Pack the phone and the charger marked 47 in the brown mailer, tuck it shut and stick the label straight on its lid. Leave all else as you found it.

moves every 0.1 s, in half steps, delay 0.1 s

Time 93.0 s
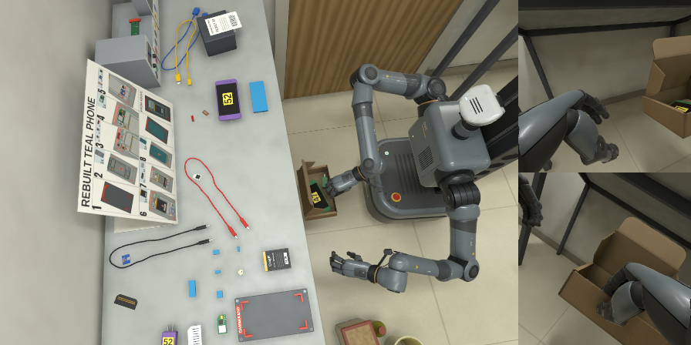C570 R566831341475595481407471479000t517538623i524553624m506551624r487550620e592763440 L567825277479583551598517512048t517485624i526421625m506421624r485421621e682827265

R500460500e500458500 L500460500e500460500
R500456500e500458500 L500458500e500460500
R500456500e500458500 L500458500e500460500
R500458500e500458500 L500458500e500460500
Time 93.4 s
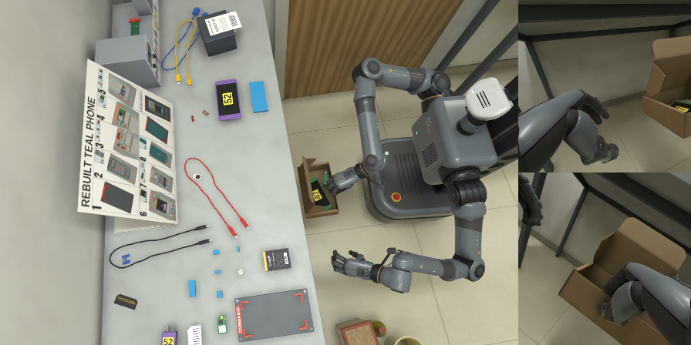C570 R566822341475595481407471479000t517538623i524553624m506551624r487550620e592754440 L567817277479583551598517512048t517485624i526421625m506421624r485421621e682818265

R502460501e500458500 L502460501e502460501
R500458500e500458500 L502460501e502460501
R500456500e500458500 L500460500e500460500
R500458500e500458500 L500460500e500460500
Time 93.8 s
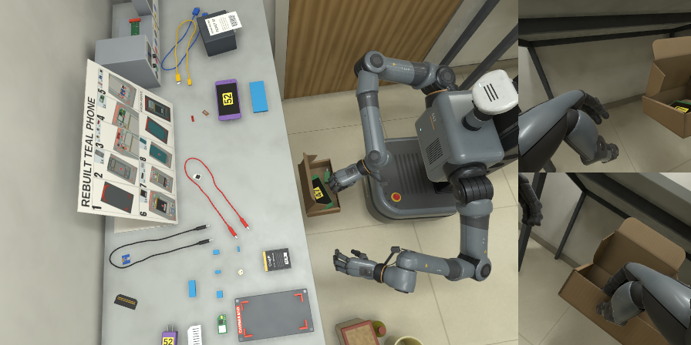C570 R566813341475595481407471479000t517538623i524553624m506551624r487550620e592745440 L567808277479583551598517512048t517485624i526421625m506421624r485421621e682809265

R502462501e500460500 L500462500e502460501
R502468501e498464499 L499468502e503462503
R500478500e499474497 L499482502e503474503
Re500486500 L500494500
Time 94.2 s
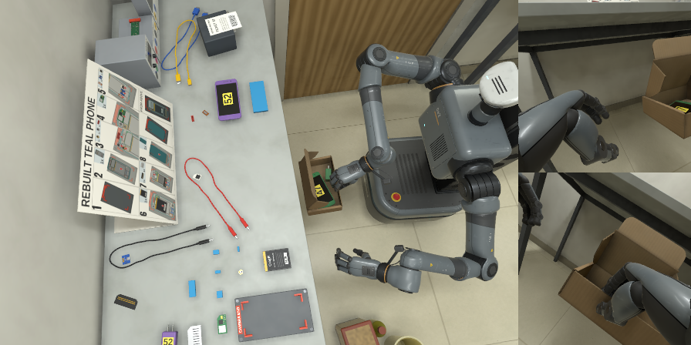C570 R566806341475595481407471479000t517538623i524553624m506551624r487550620e592738439 L567800277479584551598517512048t517485624i526421625m506421624r485421621e683801266

hold
hold
hold
hold
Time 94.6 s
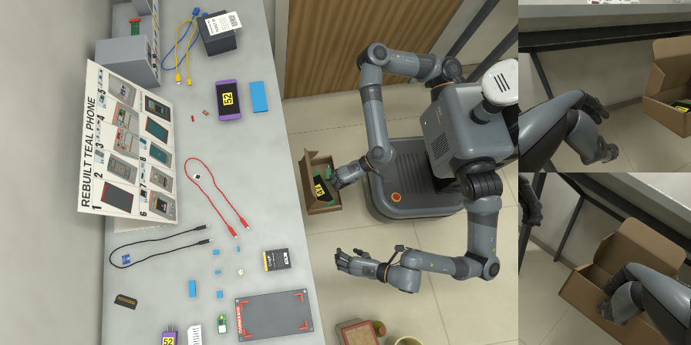C570 R566806341475595481407471479000t517538623i524553624m506551624r487550620e592738439 L567801277479584551598517512048t517485624i526421625m506421624r485421621e683801266

hold
R502494501 L502494501
R502486501e500488500 L502488501e500490500
R500478500e500480500 L500480500e502480501
R500474500e500474500 L500474500e502474501
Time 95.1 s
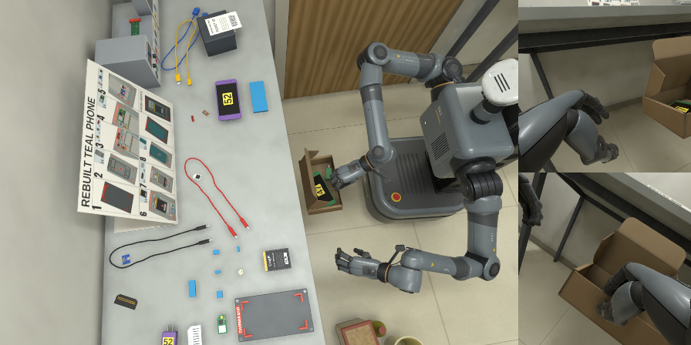C570 R566804341475595481407471479000t517538623i524553624m506551624r487550620e592735440 L567799277479583551598517512048t517485624i526421625m506421624r485421621e683799266

R502470501e500468500 L500470500e500470500
R500462500e500462500 L500464500e500464500
R500454500e502456501 L502458501e500460500
R500450500e501454503 L502452501e498458499
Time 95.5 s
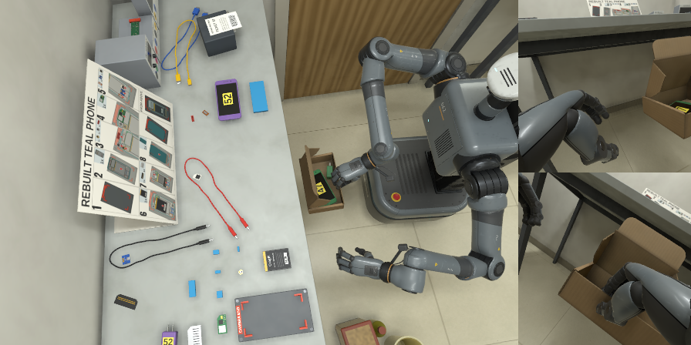C570 R566797341475595481407471479000t517538623i524553624m506551624r487550620e592728439 L567791277479583551598517512048t517485624i526421625m506421624r485421621e683792266

R502448501e501454503 L500450500e498456499
R502450501e501452503 L499450502e498454499
R500454500e502454501 L502454501e500456500
R500456500t501524489m500489493e502456501 L502458501e500458500
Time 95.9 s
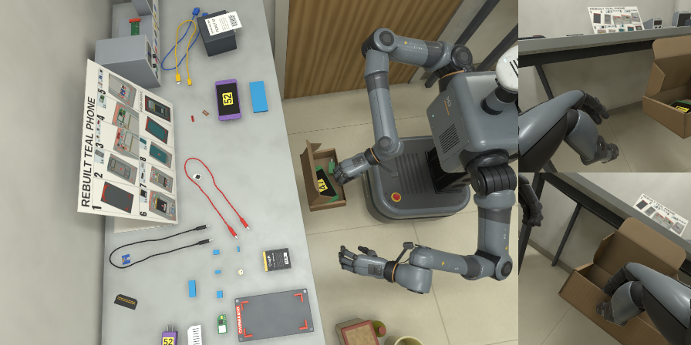C570 R566786341475595481407471479000t517538623i524553624m506551624r487550620e592718440 L567781277479583551598517512048t517485624i526421625m506421624r485421621e682782265

R500458500e501458503 L500460500e500460500
R502456501e501458503 L500458500e500460500
R500458500e499460502 L500460500e500460500
R500458500e500458500 L500458500e500460500
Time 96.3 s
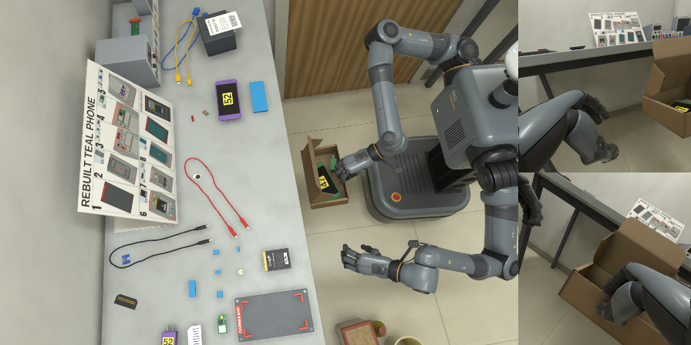C570 R566777341475595481407471479000t517538623i524553624m506550624r487549620e592709440 L567772277479583551598517512048t517485624i526421625m506421624r485421621e682773265

R500460500e500458500 L500460500e502460501
R502456501e502456501 L502458501e502458501
R502458501e500456500 L502460501e502460501
R500458500e500458500 L500460500e500460500
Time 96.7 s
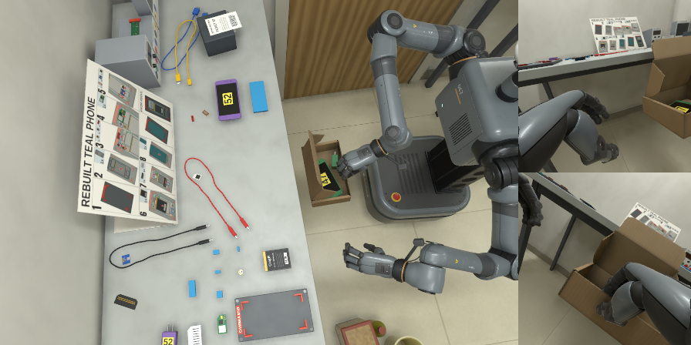C570 R566768341475595481407471479000t517538623i524553624m506550624r487549620e592700440 L567763277479583551598517512048t517485624i526421625m506421624r485421621e683764265

R500456500e501458503 L500458500e500460500
R500456500e501458503 L500456500e500460500
R501458503e501458503 L502458501e500460500
R502458501e500458500 L500460500e500460500
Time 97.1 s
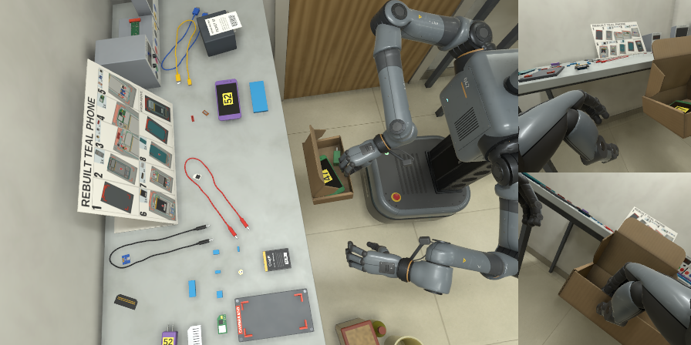C570 R566759341475595481407471479000t517538623i524553624m506550624r487549620e592691440 L567754277479583551598517512048t517485624i526421625m506421624r485421621e682755265

R500458500e500458500 L500460500e500460500
R500458500e500458500 L500460500e500460500
R500460500e500458500 L502460501e502460501
R502458501e500458500 L502460501e502460501
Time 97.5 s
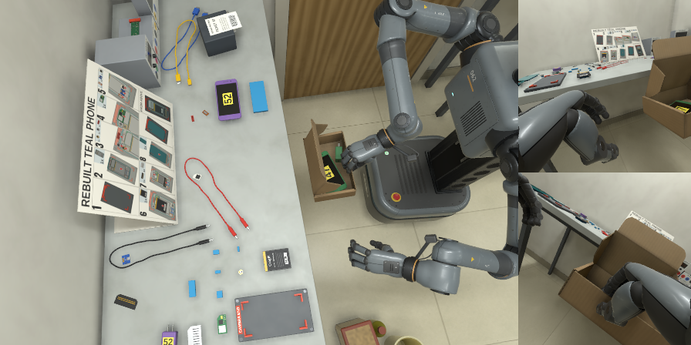C570 R566751341475595481407471479000t517538623i524553624m506550624r487549620e592682440 L567745277479583551598517512048t517485624i526421625m506421624r485421621e682746265

R502456501e501458503 L500458500e500460500
R500456500e501458503 L500458500e500460500
R500458500e500458500 L499460502e500460500
R502460501e500458500 L502462501e502460501
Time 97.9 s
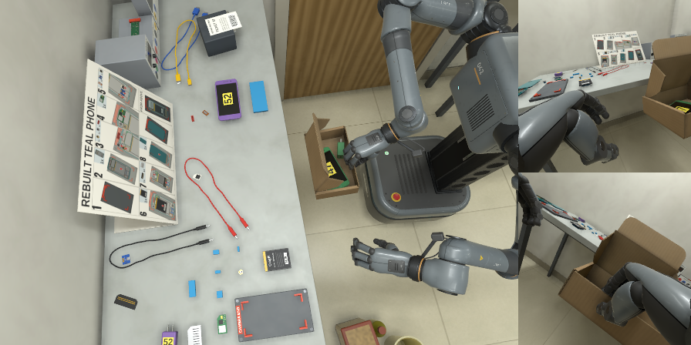C570 R566742341475595481407471479000t517538623i524553624m506550624r487549620e592673440 L567736277479583551598517512048t517485624i526421625m506421624r485421621e682738265

R502458501e500458500 L502460501e502460501
R500456500e500458500 L500456500e500460500
R500456500e502458501 L500456500e498460499
R500460500e500460500 L500460500e500462500
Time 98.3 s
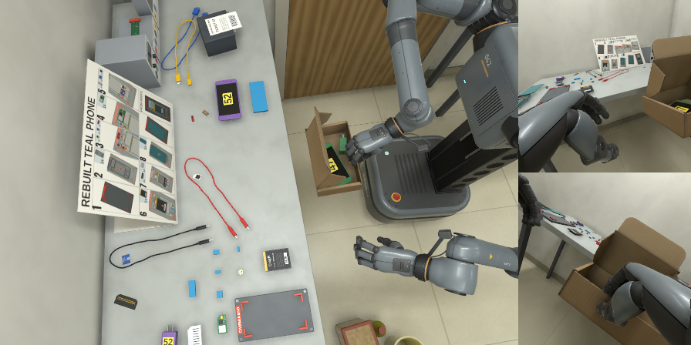C570 R566733341475595481407471479000t517538623i524553624m506550624r487549620e592665440 L567727277479583551598518512048t517485624i526421625m506421624r485421621e682729265

R502460501e499460502 L502462501e502462501
R502460501e500458500 L502462501e502460501
R500458500e500458500 L502460501e500460500
R500456500e501458503 L499458502e500460500
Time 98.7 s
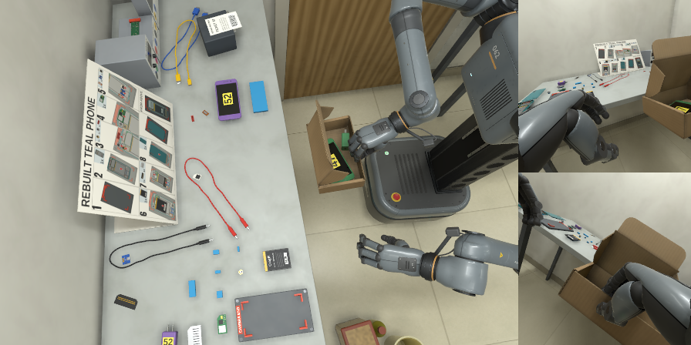C570 R566725341475595481407471479000t517538623i524553624m506550624r487549620e592656440 L567719277479583551598517512048t517485624i526421625m506421624r485421621e683720265

R502458501e501458503 L499460502e500460500
R501458503e501458503 L500460500e500460500
R500458500e500460500 L502460501e500462500
R500460500e500460500 L502462501e500462500
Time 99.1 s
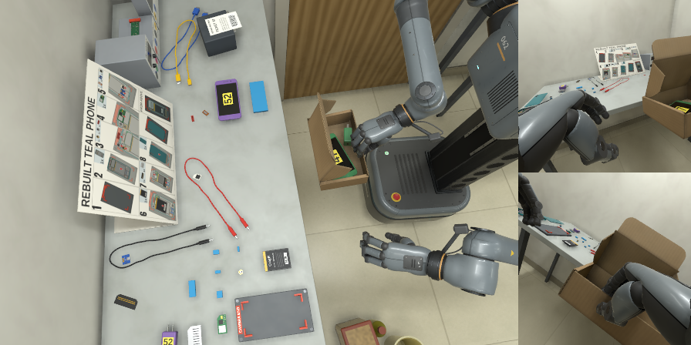C570 R566716341475595481407471479000t517538623i524553624m506550624r487549620e592647440 L567710277479583551598517512048t517485624i526421625m506421624r485421621e682712265

R502462501e500460500 L500464500e502462501
R502466501e500462500 L500466500e501462503
R500472500e499466497 L500472500e503466503
R500478500t502524490m500489493e498474499 L502480501e503474503
